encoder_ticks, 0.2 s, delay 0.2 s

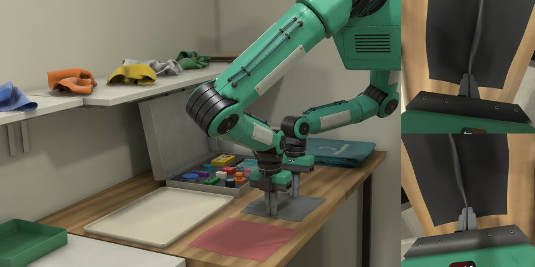R joints 10 26 -62 105 24 -83 -26, 328 -75 14, 0 8 -100, 100 -4 -1, 2. L joints 45 33 -105 106 38 -65 -3, 330 97 14, 1 -7 -100, -100 4 -1, 2. Torso joints 843. Base. Camera -279 1518 585, 50 -84 -21, -87 -50 -4
2167,2347,1343,3241,2316,1108,1751,2,2555,2420,855,3254,2481,1313,2017,2,843,0,0,2048

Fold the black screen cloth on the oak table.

2172,2351,1348,3269,2329,1078,1756,0,2566,2429,860,3285,2488,1291,2023,0,843,0,0,2048
